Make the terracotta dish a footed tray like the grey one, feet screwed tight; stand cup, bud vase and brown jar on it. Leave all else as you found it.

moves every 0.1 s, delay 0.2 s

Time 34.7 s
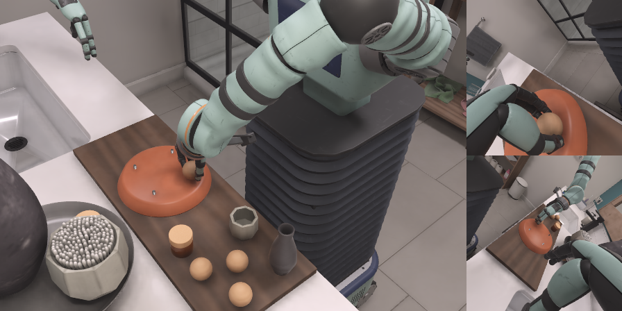C543 R423628474500600500556500417081t513490603i518589604m503590605e447583552 L485661414499600500530500404030t513482604i519440605m503439606e541567383

L502499499499538500500t500498500i500501500m500501500
L502499500500526500500t500501500i500499500m500499500
L502499500500513500500t500502500i500499500
L501499500500497500500t500502500i500498500m500498500
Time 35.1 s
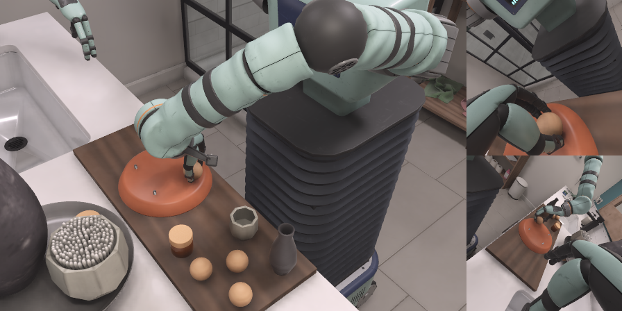C543 R423628474500600500556500417081t513490603i518589604m503590605e447583552 L485661413499600500470500405034t513484605i519439605m503438606e534574385

L501499500500477500500t500502500i500498500m500498500
L502498501500462500500t500506500i500493500m500493500
L502498501501455500500t500507500i499492500m500493500
L501498501501452500500t500505500i499495500
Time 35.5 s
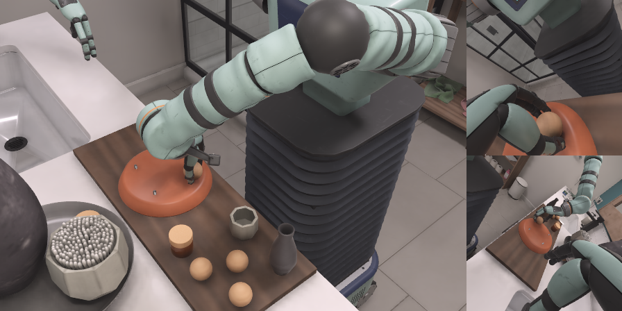C543 R423628473500600500556500417081t513490603i518589604m503590605e447583552 L485661413500600499500499400039t513487605i519435605m503435606e539572382

L500498501500452501500
L500498500500452501500
L500498500500452500500
L500498500500452500500
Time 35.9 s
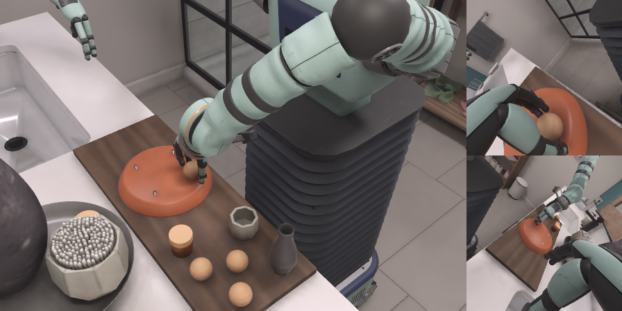C543 R423628474500600500556500417081t513490603i518589604m503590605e447583552 L485661414500600500568500426049t513492605i518430605m503430606e547564380

L500498499500452501500
L500499499499453501500
L500499499499452500500e482493522
L499498499500452501500e480501519
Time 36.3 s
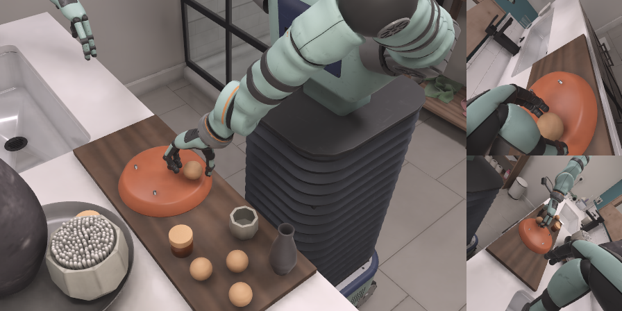C543 R423628474500600500556500417081t513490603i518589604m503590605e447583552 L485661413500600501600500491049t513492605i518430605m503430606e546560385

L499498500499452501500e480508513
L501499500499452500500e476507520
L501499500500452500500
L500498500500453500500t500497500i500501500m500501500
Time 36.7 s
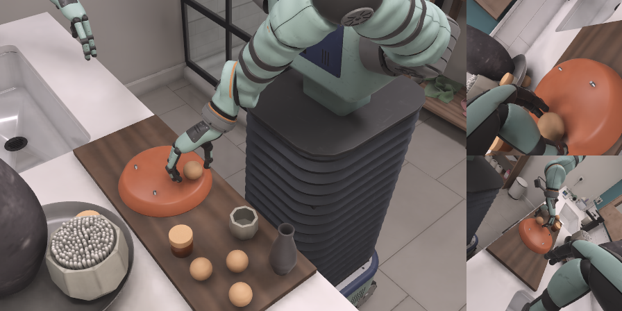C543 R423628473500600500556500417081t513490603i518589604m503590605e447583552 L485661413500600500573500568049t513492605i518430605m503430606e537560393

L499498501499456500500t500492499i500504500m500503499
L499498501500464501500t500498500i500501500m500501499
L500499501500481501500i500501500m500501500
L501499500
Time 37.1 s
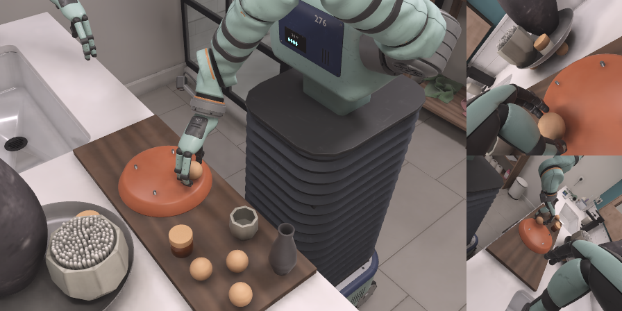C543 R423628474500600500556500417081t513490603i518589604m503590605e447583552 L484661413500600500526500597042t513487604i518433605m503432605e529559408

Lm500501500
hold
Lt500496500i500504500m500504500
Lt500495500i500505500m500505500
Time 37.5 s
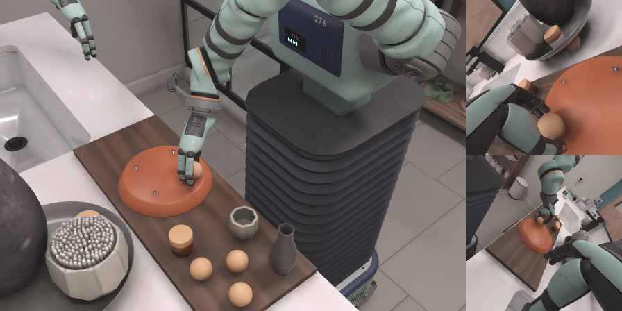C543 R423628473500600500556500417081t513490603i518589604m503590605e447583552 L485661413499600500522500598044t513489605i518433605m503432605e528559410

Li500505500m500505500
L501499500t500495500i500505500m500505500
Lt500501500i500505500m500505500
Lt500494499m500501500
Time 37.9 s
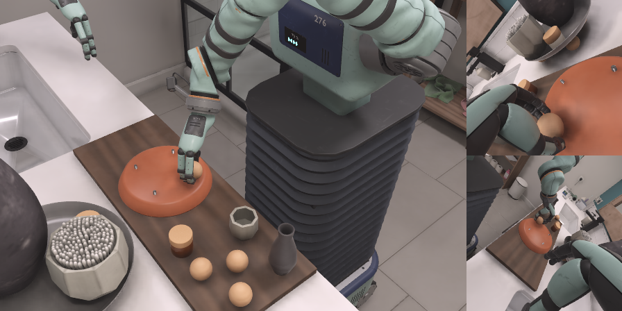C543 R423628474500600500556500417081t513490603i518589604m503590605e447583552 L484661413499600500522500598034t513485605i518439605m503439605e528559410

Lt501480495i500511497m500504498
Lt503468489i499518494m500508497
Lt504466488i499520493m501510497
Lt504466487i499523492m501512496
hold
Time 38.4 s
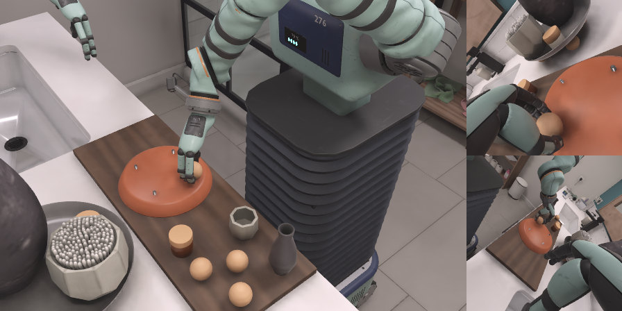C543 R423628474500600500556500417081t513490603i518589604m503590605e447583552 L484661413500600500522500598030t512482604i518440605m503440605e528559410

Lt504470489i499521493m501511496
L501499500500505500500t503473491i499518494m500510497
L501499501500516500500t503476493i498516496m500509498
L501499501500528500500t502479494i498514496m501508498
L502499500500541500500t502481495i499513497m501507498
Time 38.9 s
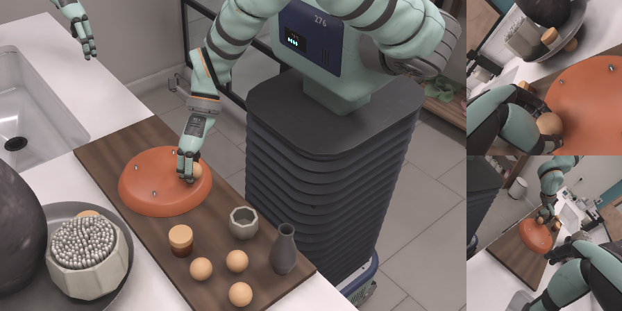C543 R423628474500600500556500417081t513490603i518589604m503590605e447583552 L484661413500600500533500595030t513482604i518440605m503440605e529559408

L502499500500549500500t502482496i500513497
L502499501500552500500t501483496
L503499501501552500500t501482496m501506498
L503499501501552500500t501480495m501507498e530511463
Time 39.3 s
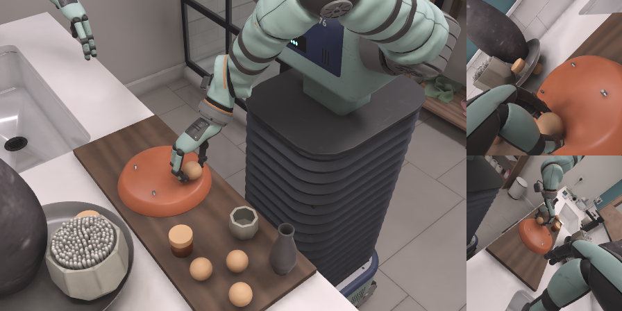C543 R423628473500600500556500417081t513490603i518589604m503590605e447583552 L484661413500600499586501551030t514483604i518440605m503440605e539562390

L503499501500552500500t501478494i499515496
L503499501500552500500t501477494m501508498
L502499500500552500500i498516496
L502499500500552500500
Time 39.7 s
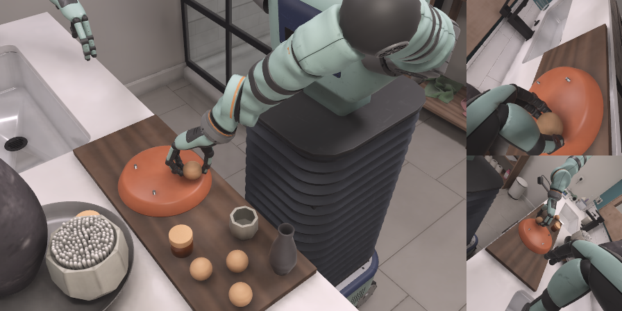C543 R423628473500600500556500417081t513490603i518589604m503590605e447583552 L485661414500600500597500474030t513482604i519440605m503440605e549564379

L502499500500552500500e482501514
L502499499500552500500t502479494i499514496e482513505
L503499499500552499500e484523496
L503499499500552499500t501480495i499513496m500507498e483529494
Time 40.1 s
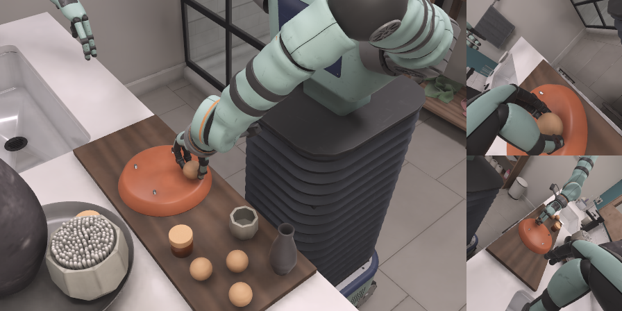C543 R423628474500600500556500417081t513490603i518589604m503590605e447583552 L485661414499600500548500413030t513483605i518440605m503440605e543564384

L502499498500548499500t500488498i500508498m500504499
L502499498499538500500t500498500i500502500m500501500
L501499500500527500500t500501500i500499500m501499500
L501499500500513500500t500501500m501498500
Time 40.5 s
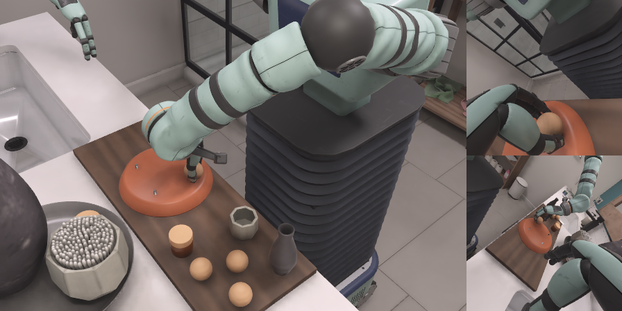C543 R423628474500600500556500417081t513490603i518589604m503590605e447583552 L486661413500600500480500402031t514483605i518439605m503440605e536573384

L501499500500496500500t499502500i500498500m500498500
L501499501500477500500t499502500i500498500m500497500
L501499501500462500500t499506500i500492500m500493500
L502498501500455500500t499506500m500493500
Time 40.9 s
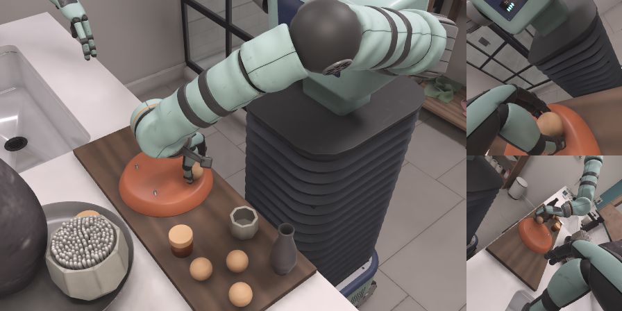C543 R423628474500600500556500417081t513490603i518589604m503590605e447583552 L485662413500600500484500401036t514486605i518437605m503437605e536573383

L502497501500453501500
L501498501500452501500
L500498500500452501500
L500498500500452501500
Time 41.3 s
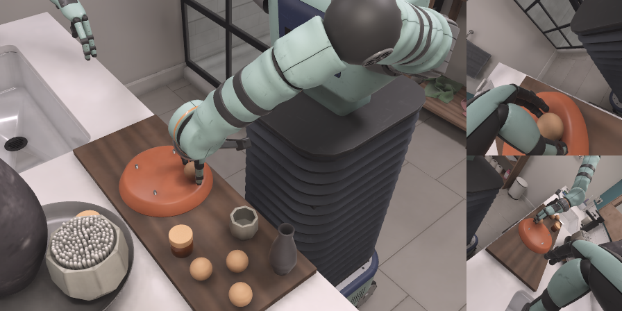C543 R423628474500600500556500417081t513490603i518589604m503590605e447583552 L485661414500600500553500415049t513492605i518430605m503430605e545566380

L500499499500452500500
L500499499500452500500
L500498499500452501500
L500498500500452501500
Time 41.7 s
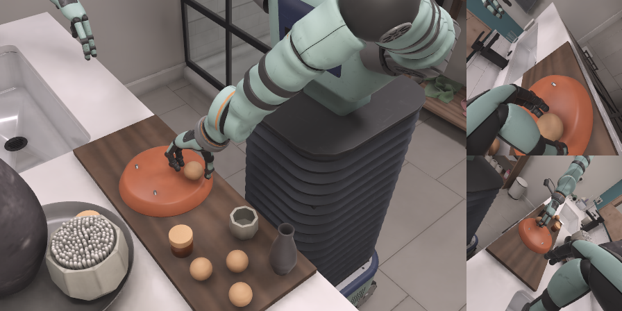C543 R423628474500600500556500417081t513490603i518589604m503590605e447583552 L485662413501600500596500473049t513492605i518430605m503430605e547560383

L499499500499452501500e479501519
L499499499499452500500e477505519
L500499500500452500500
L500498500500452500500
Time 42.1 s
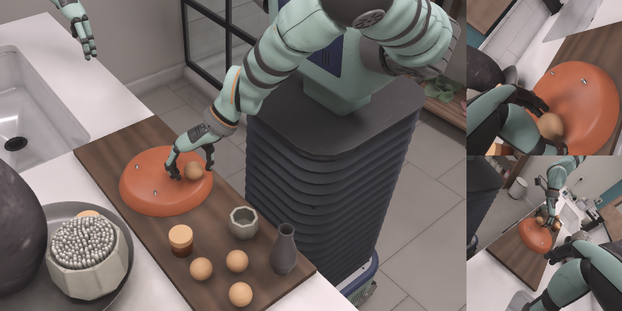C543 R423628474500600500556500417081t513490603i518589604m503590605e447583552 L485661413500600500589500545049t513492605i518430605m503430605e540560390

L500498500499453500500
L500498501499456500500t500493500i500504500m500503500
L500498501500465501500t500499500i500501500m500501500
L500499501500482501500t500495500i500503500m500502500
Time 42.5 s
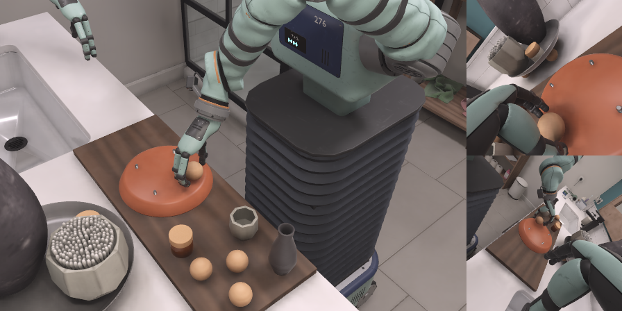C543 R423628474500600500556500417081t513490603i518589604m503590605e447583552 L485661413500600500538500593048t513491605i518431605m503431605e530558407

L500499500500495500500t500500499i500501500
hold
Lt500501500
Lt500496500i500505500m500505500
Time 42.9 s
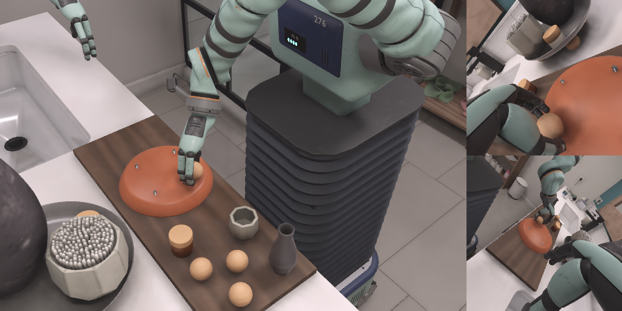C543 R423628473500600500556500417081t513490603i518589604m503590605e447583552 L485661413500600500522500598043t513488604i518433605m503432606e528559411

hold
L502499500t500495500i500505500m500505500
L502499500t500496500i500506500m500506500
Lt500495499i500504499m500502499
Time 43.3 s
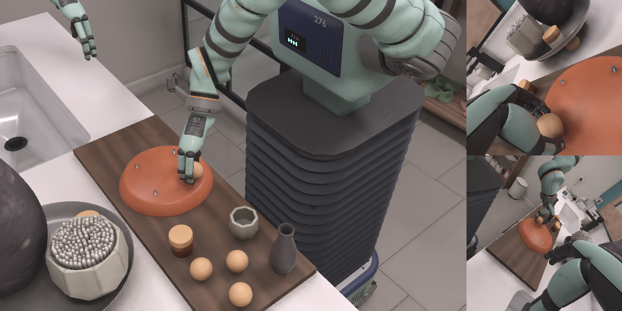C543 R423628474500600500556500417081t513490603i518589604m503590605e447583552 L485661413500600500522500598035t513485604i518437606m503437605e528559411

Lt501482496i499512497m500505498
Lt503469490i499519494m500509497
Lt503467488i499521493m500510496
Lt504466487i499523492m501513496
Lt504468487
Lt503470489i499521493m501512496
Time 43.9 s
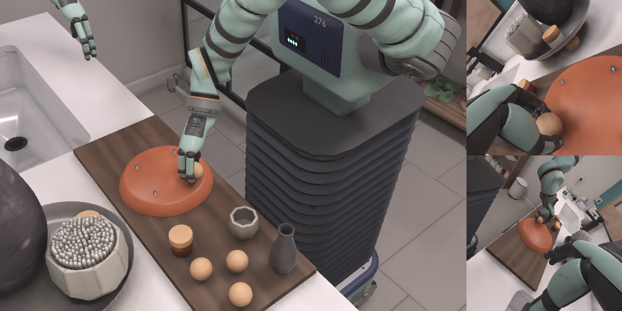C543 R423628474500600500556500417081t513490603i518589604m503590605e447583552 L485662413500600500522500597029t512482604i518440605m503439605e528559411

Lt503473491i499519494m501511497
L501499500500504500500t503476492i499517495m501510497
L501499500500515500500t502480494i499514496m501508498
L502499500500529500500t502483496i499512497m501507498
L502499501500541500500t501484496
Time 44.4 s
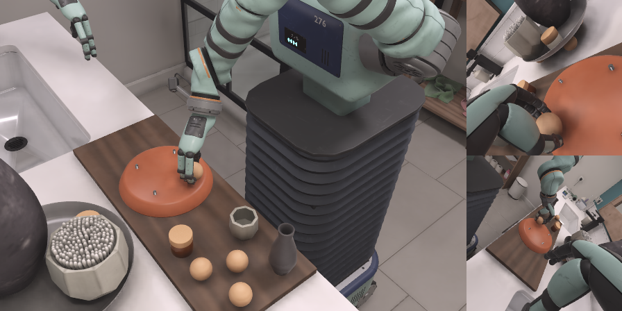C543 R423628474500600500556500417081t513490603i518589604m503590605e447583552 L484662413500600500532500595030t513482604i518440605m503439605e529558409

L502499501500549500500t501483496e523512446
L502499501501552500500t501481495i500513497e530521437
L502499500501552500500t501477494i500515496m500508498
L502499500500552501500t501474492i499517495m500509497
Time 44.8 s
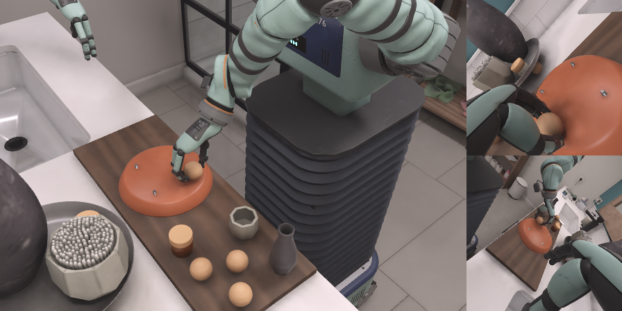C543 R423628474500600500556500417081t513490603i518589604m503590605e447583552 L485662413501600500586500551030t513483604i518440605m503439605e539562389

L502499501500552501500e524505477
L502499501500552500500
L501499500500552500500t501475493
L501499500501552500500e486491518
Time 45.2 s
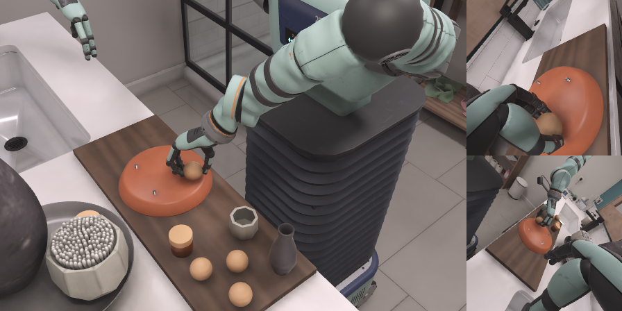C543 R423628473500600500556500417081t513490603i518589604m503590605e447583552 L485662414500600499594500465030t513482604i518441605m502440605e549564378

L502499500501552500500t502476493i500515496m501508498
L502499499500553500500t501477493i500514496e481510508
L502499500500553500500t501478494m501507498e483523497
L502499499499552499500t501479495i499513497e484531492
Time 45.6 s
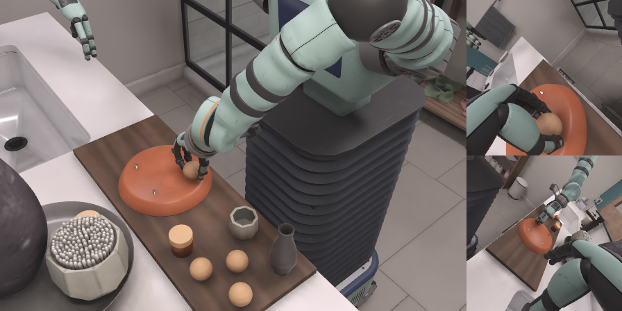C543 R423628474500600500556500417081t513490603i518589604m503590605e447583552 L485662414499600500548501412030t513482604i519441605m503440605e543564384

L502499498499547499500t501487498i499508499m501504499
L501499498500538500500t500498500i500501500m500501500
L501499500500527500500t500501500i500500499m499500500
L501499500500513500500t500502500i500499500m500499500
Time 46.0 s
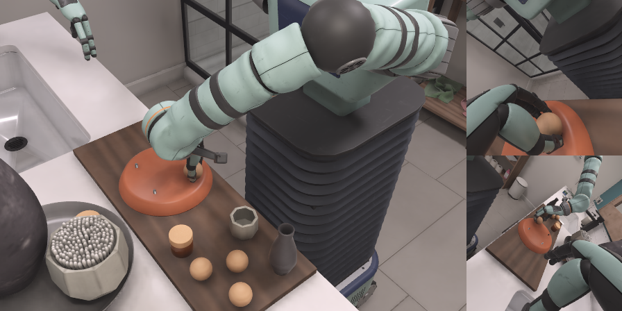C543 R423628474500600500556500417081t513490603i518589604m503590605e447583552 L486662413500600500475500403032t513483605i519439606m503439606e536574384

L501499500500496500500t500502500i500499500m500498500
L501499500500477500500t500502500i500498500m500497500
L501498500500462501500t500506500i500493500m500493500
L501498501500455501500t500507500i499491500m501493500
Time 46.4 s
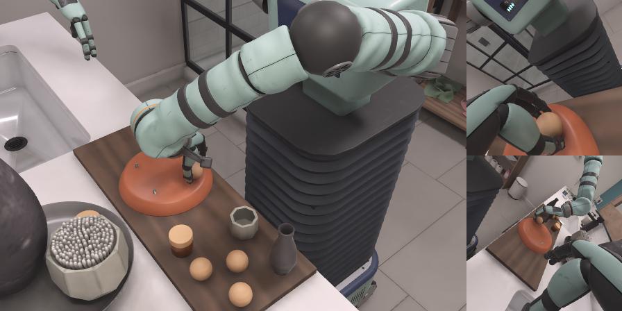C543 R423628474500600500556500417081t513490603i518589604m503590605e447583552 L485662413500600500492500400037t513486605i519437605m502436606e536574383

L502498501500453500500t500505500i499494500
L501498501500452500500
L500498501500452501500
L500498500500452501500
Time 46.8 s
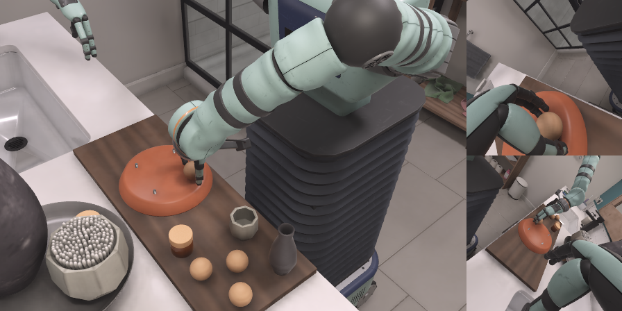C543 R423628474500600500556500417081t513490603i518589604m503590605e447583552 L485662414500600500552500415049t513491605i518430605m503430606e545566380

L500498499500452501500
L500499499500452501500
L500499499500452500500
L499498499500452500500
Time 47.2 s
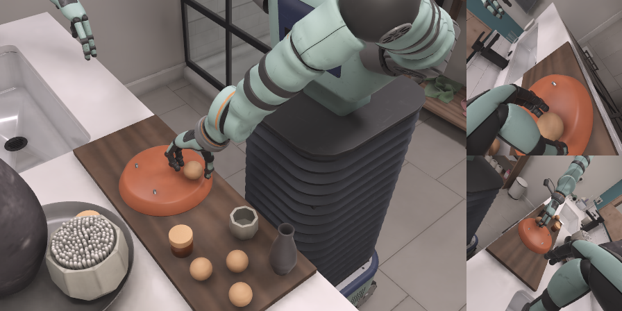C543 R423628474500600500556500417081t513490603i518589604m503590605e447583552 L485662414500600501598500482049t513492605i518430605m503430606e547561383

L499498500499452501500e480499519
L499498500499452501500e479510512
L500499500500452500500e477509517
L501499499500452500500
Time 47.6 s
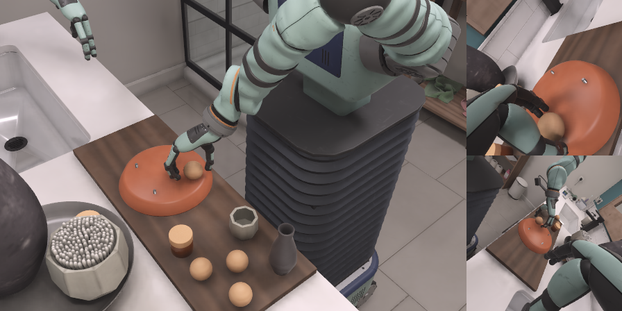C543 R423628474500600500556500417081t513490603i518589604m503590605e447583552 L484661413500600500589500545049t513492605i518430605m503430606e540561390

L500498500499453500500t500498500m500501500
L500498501499456500500t500491499i500505500m500503499
L500498501500464501500t500498500i500501500m500501500
L500499501500481501500t500491499i500506499m500503499
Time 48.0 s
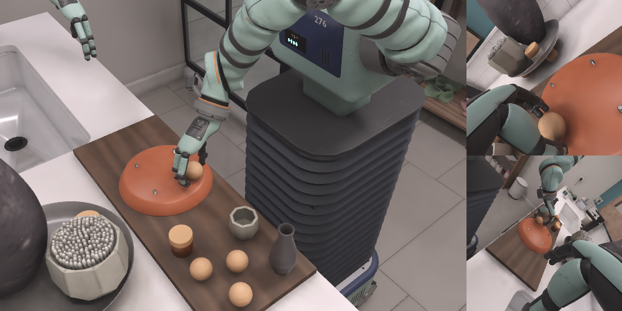C543 R423628474500600500556500417081t513490603i518589604m503590605e447583552 L485661413500600500538500593046t513489605i518431605m503431605e530559405

Lt500502500i500500499m500501500
Li500499500
Lt500504500
hold
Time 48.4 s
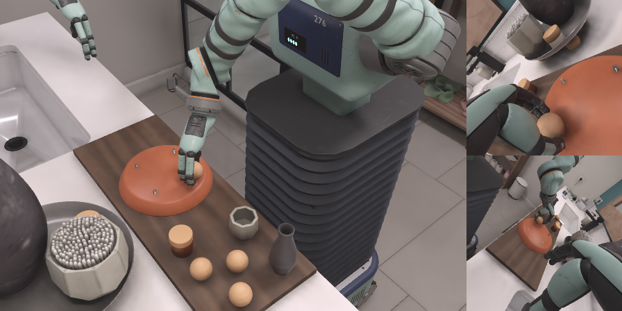C543 R423628473500600500556500417081t513490603i518589604m503590605e447583552 L485661413500600500522500598042t513487604i518433605m503433605e528560409

Lt500498500i500502500m500501500
L501498501t500495500i500505500m500505500
L501498502i500505500
L501499501t500495500i500505500m500505500
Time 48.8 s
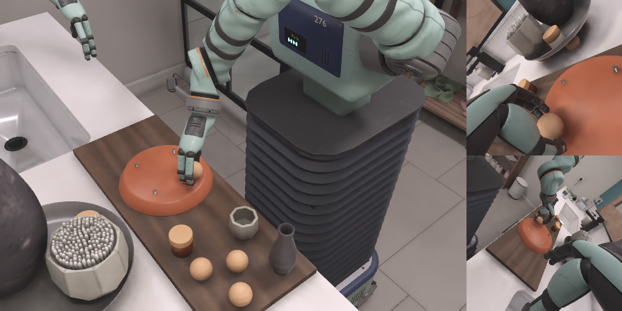C543 R423628474500600500556500417081t513490603i518589604m503590605e447583552 L484661413500600500522500598038t513486604i518435605m503435605e528560409

Lt500496500i500505500m500505500
Lt500501500i500505500
L501499500500501500500t501491498i500505499m500502499
L501499501500510500500t502477494i499513497m500506498
L502499501500523500500t503466487i499520493m500510496
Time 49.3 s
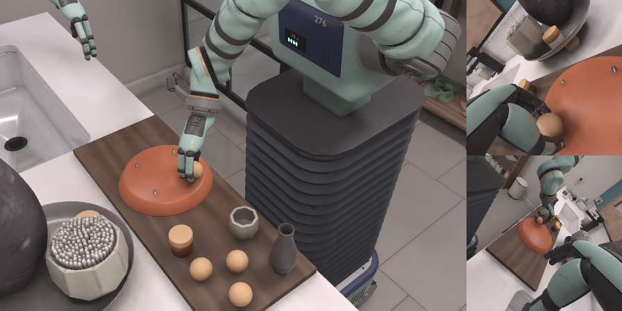C543 R423628474500600500556500417081t513490603i518589604m503590605e447583552 L484661413500600500522500598034t513485605i518439605m503439605e528560410

L502499500500536500500t503469489i499519494
L502499500500547500500t502475492i499517495m501510497
L502499500500552500500t502473491i499519495m502511497
L502499500501553500500t502471490i499519494m502512497
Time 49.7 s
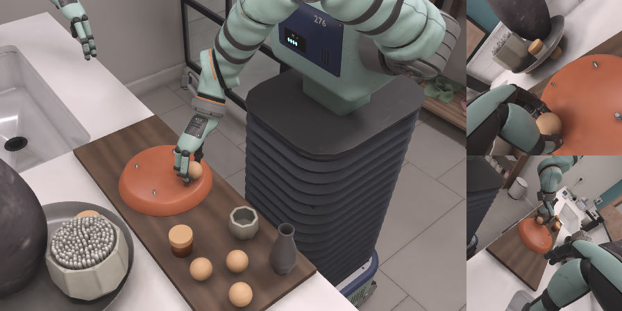C543 R423628474500600500556500417081t513490603i518589604m503590605e447583552 L484662414500600500560500580029t513481604i518440605m502439605e534560397

L503499500501554500500t502472490m501511497
L503499500500554500500t501474492i500517495m501510497e527507472
L502499500500554500500t501476493i500515496m501509497
L502499500500554500500t500478494i499514497
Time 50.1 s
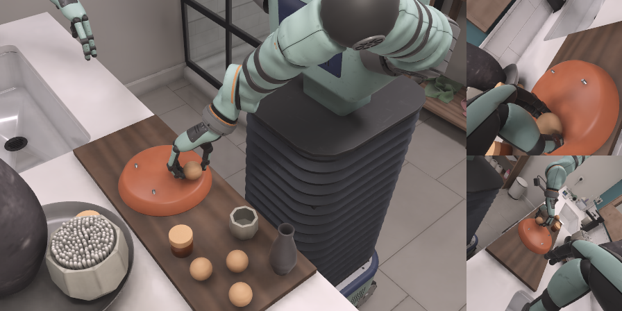C543 R423628473500600500556500417081t513490603i518589604m503590605e447583552 L485662414500600500600500501030t514482604i518440605m503439605e547565379

L502499500500553500500t500479495i499512497m501508498
L502499500500553500500t500480495e482498516
L502499500500554500500t501481495i499511497m501507498
L502499499500554499500t501482495i499510497e482521499
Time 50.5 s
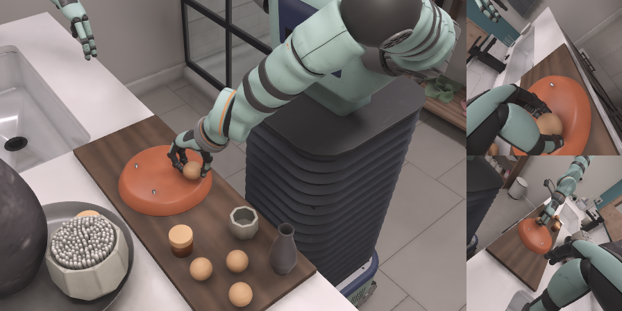C543 R423628474500600500556500417081t513490603i518589604m503590605e447583552 L485662414499600500568500427030t513483604i518441605m503439605e545562383

L502499499500553499500t501481495e483530493
L502499497500552500500t500483496i499510498m500506498
L502499498500544500500t500493499i500504499m500503499
L501499499500534500500t500501500i500501500m500501500
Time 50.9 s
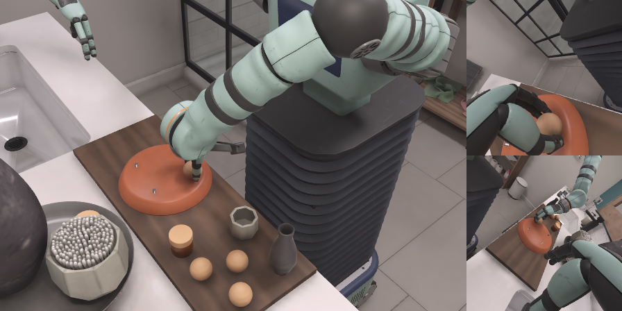C543 R423628473500600500556500417081t513490603i518589604m503590605e447583552 L486662413500600500493500400030t513482604i518440605m503439605e537572383

L501498500500520500500t500502500i500499500m500499500
L501497500t500502500i500499500m500498500e497506500
L501496500499486500500t500502500i500498500m500498500e509503488
L501497500500467500500t500504500i500495500m500496500e519495483
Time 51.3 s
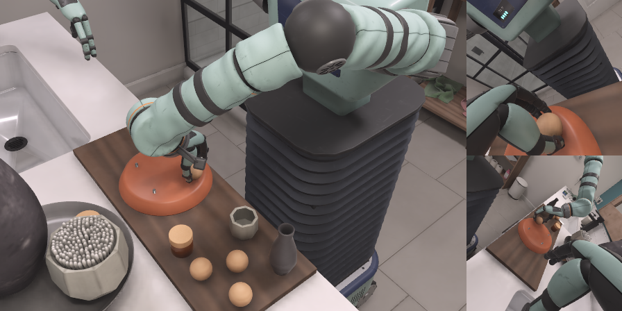C543 R423628474500600500556500417081t513490603i518589604m503590605e447583552 L485661413500600500461500408034t513485604i519439605m503437605e533575386

L501498501500456501500t500507500i499491500m500493500
L501498501500449501500i499493500
L501498502501446500500t500503500
L501497501501446500500
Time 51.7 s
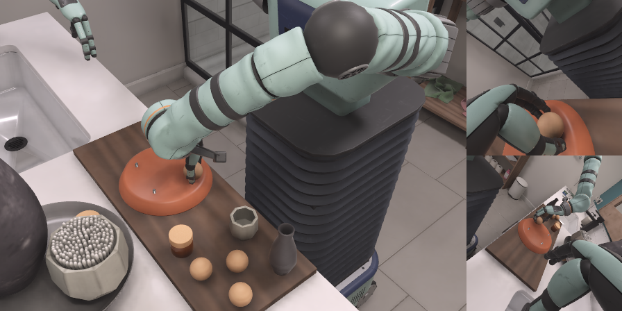C543 R423628473500600500556500417081t513490603i518589604m503590605e447583552 L485661413500600499523499403047t513491605i518430605m503431605e543570379

L500498500500447501500
L500498500500447501500
L500498500500446500500
L500499500500446500500
